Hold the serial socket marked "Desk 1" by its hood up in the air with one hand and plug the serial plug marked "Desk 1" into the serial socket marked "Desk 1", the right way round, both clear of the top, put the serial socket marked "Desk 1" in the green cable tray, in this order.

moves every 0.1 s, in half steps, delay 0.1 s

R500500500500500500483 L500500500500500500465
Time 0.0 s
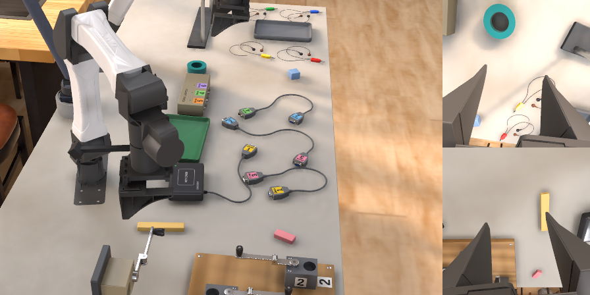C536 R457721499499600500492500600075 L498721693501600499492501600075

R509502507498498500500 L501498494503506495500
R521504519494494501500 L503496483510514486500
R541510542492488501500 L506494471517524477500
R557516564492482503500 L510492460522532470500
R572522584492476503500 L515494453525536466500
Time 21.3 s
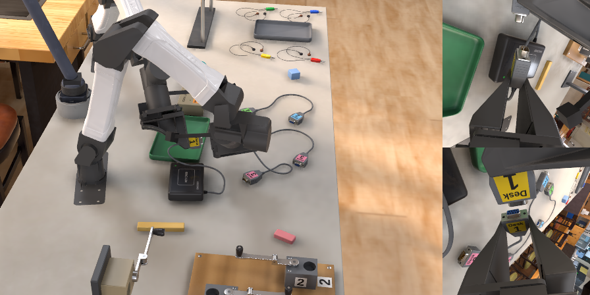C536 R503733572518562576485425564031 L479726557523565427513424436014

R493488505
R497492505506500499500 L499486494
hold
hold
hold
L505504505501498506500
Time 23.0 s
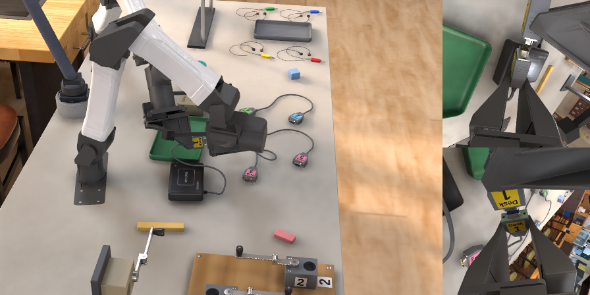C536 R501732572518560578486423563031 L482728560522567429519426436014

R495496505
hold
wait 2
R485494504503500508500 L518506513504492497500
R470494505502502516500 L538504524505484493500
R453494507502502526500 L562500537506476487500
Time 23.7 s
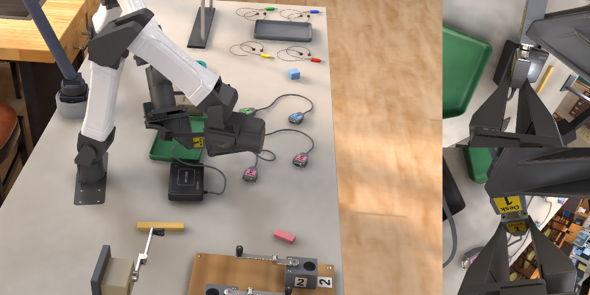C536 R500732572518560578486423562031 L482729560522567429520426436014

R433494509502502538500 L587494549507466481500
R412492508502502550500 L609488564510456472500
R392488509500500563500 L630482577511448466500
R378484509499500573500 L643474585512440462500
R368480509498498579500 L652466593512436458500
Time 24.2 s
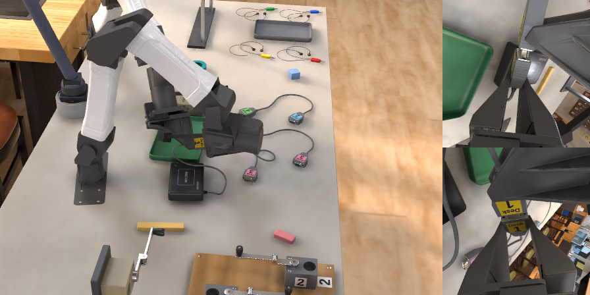C536 R500733573518560578486423562031 L485730562524568431521427435014

R366478509499498581500 L650464592511436456500
L644464589
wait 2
R400480508499498561500 L603474561509452466500
R428484505501500544500 L566484534506466475500
R456488505500500528500 L528492514504480485500
R485490504502500512500 L493502497501492494500
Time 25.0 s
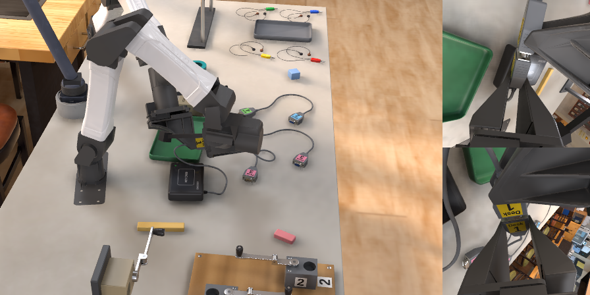C536 R500733572518560578487423562031 L485729562524568430521426435014

R514488502503500495500 L459508484501504504500
R538488500503502481500 L434514478498514512500
R531490501504502485500 L449514486
R517492505504502489500 L474512500502510514500
R511492506 L485512504
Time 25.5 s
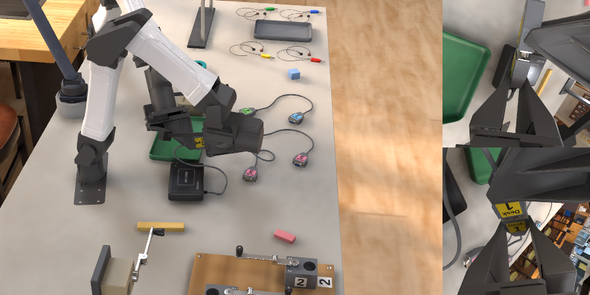C536 R500732572519560578486424563031 L482728559524566429518425437014

L485512504
hold
L484512502504504510500
L484512502
hold
L485508504503504508526
R511494502503502495500 L483492519503502506500
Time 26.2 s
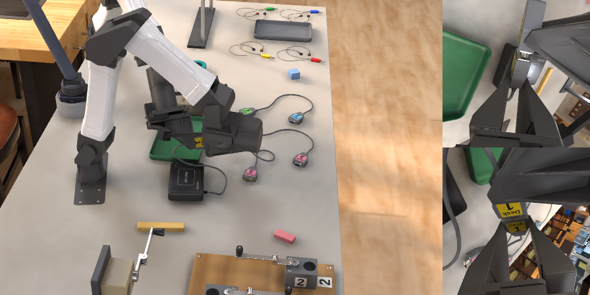C536 R500732572519560577486424563031 L482729559522567429519425436014

R508496501 L482468537502500502500
R502496502502500500500 L481438560498500498500
R499498504500498500500 L477416574491500495500
R492500511495488495500 L469420596491502493500
R484504517488474488500 L461430611
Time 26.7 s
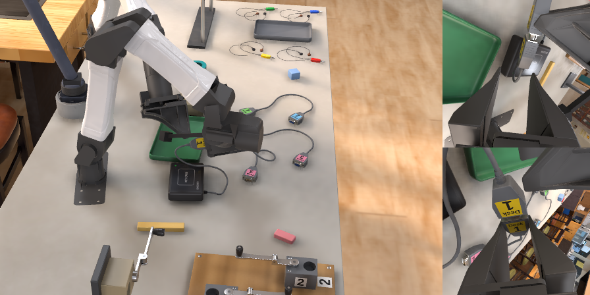C536 R501733572520560577484424563031 L478721569521567429519426436040

R479506523483462480500 L457446626497504496500
R475508524478454475500 L456460632502504500500
R473510524478452473500 L455464637504504499500
R471510523478450473500 L453464639
R473510520478450473500 L451468641
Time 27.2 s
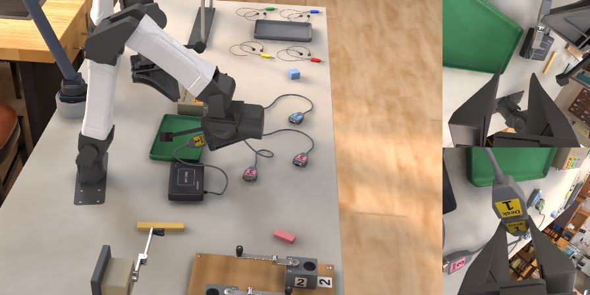C536 R498733577511564576465431564031 L471712591522566428518425437040

R473510520480450473500 L453472637
R475510518479450471500 L455478625
R475510518479450471500 L459484610507504503500
R478512518479450469500 L466490590
R483512519479452469500 L471496571
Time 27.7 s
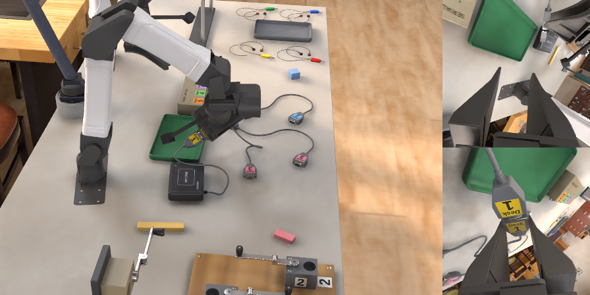C536 R494734583501572570437446556031 L464704615524565428518424438040

R485512519479452469500 L479504548
R485510519479452467500
R487510518479452467500 L490510514
R487508520479452467500
R489508520479452467500
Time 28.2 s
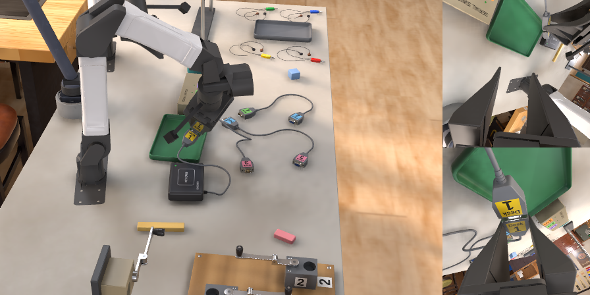C536 R489736589494580560414466537031 L461702624522567429518425436040

R489508520479452467500
R489508520479452467500
R491508520479452469500
R491508520479454469500
R493508519481454469500
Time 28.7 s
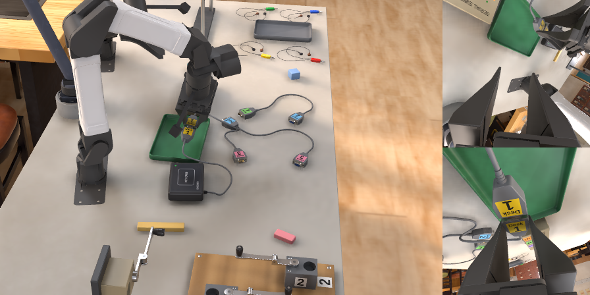C536 R485736594492587549403482514031 L461703624522567429518426436040

R495506517481460471500
R498506512484466474500
R505504507489476480500
hold
R510502498
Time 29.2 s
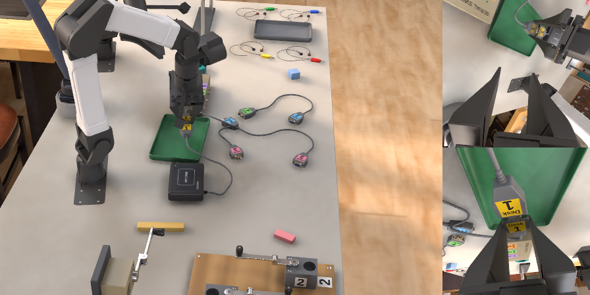C536 R482738598494592538400497491031 L461703624522567429518426436040

hold
hold
R502512498499496496500
R499526496499494496500
R497538496
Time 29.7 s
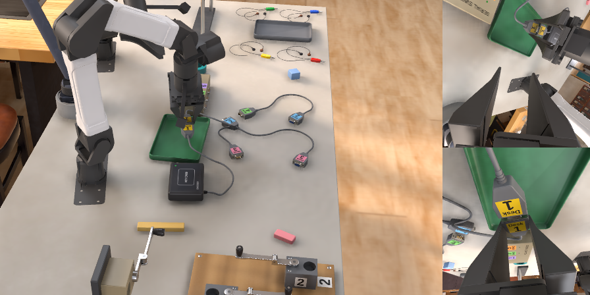C536 R482739598495593537401499489031 L461703624522567429518426436040

R502542498499494496500
R506540501499494496500
R511534502
R511526504
R511522504
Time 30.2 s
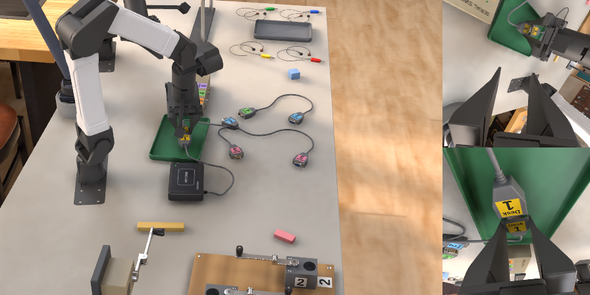C536 R480746597493593535401497487031 L461703624522567429518426436040

hold
hold
hold
R506500501502498498517
R504494499500498498500
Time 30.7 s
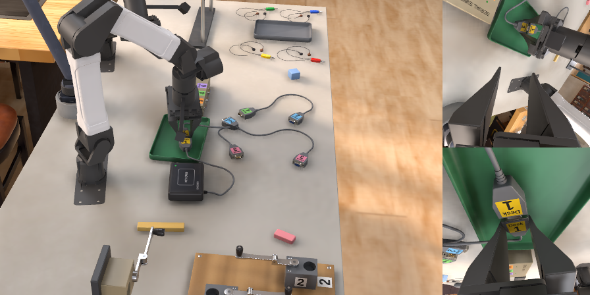C536 R481748597493593535401497487031 L461703624522567429518426436040

R502484498
R500468498
R499446494
R498428490
R495414483
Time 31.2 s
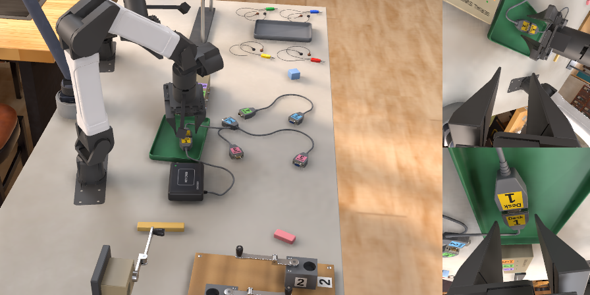C536 R482744597495593536401499487048 L461703624522567429518426436040

R488408476497498507500
R483410472
R479420471
R476434473498496511500
R476448477
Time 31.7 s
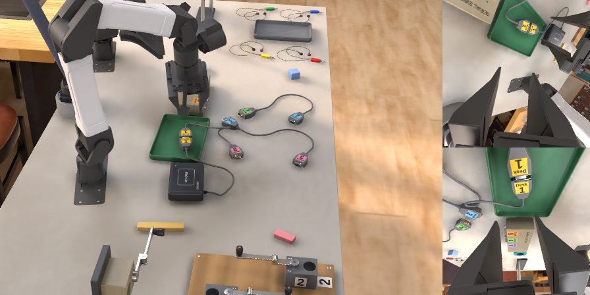C536 R484727595497593537401502488048 L461703624522567429518426436040

R479466483
hold
hold
hold
hold
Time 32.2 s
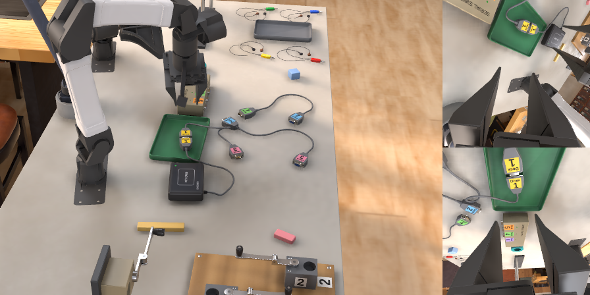C536 R482721593494593536401498487048 L461703624522567429518426436040

R496496501502498502500
hold
hold
hold
hold
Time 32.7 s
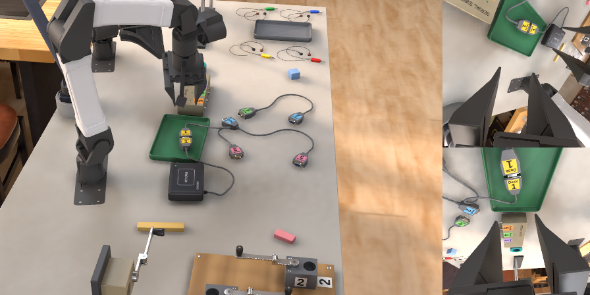C536 R482721592493593536401498487048 L461703624522567429518426436040

hold
R498498502
hold
hold
hold
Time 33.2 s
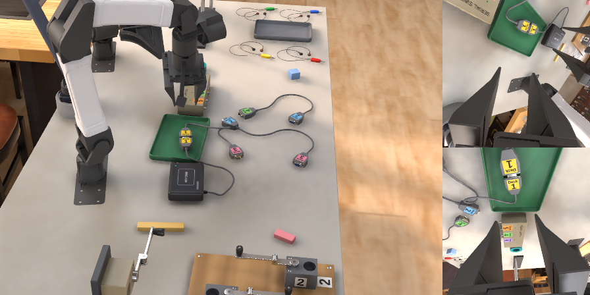C536 R482721592493593536401498487048 L461703624522567429518426436040

done
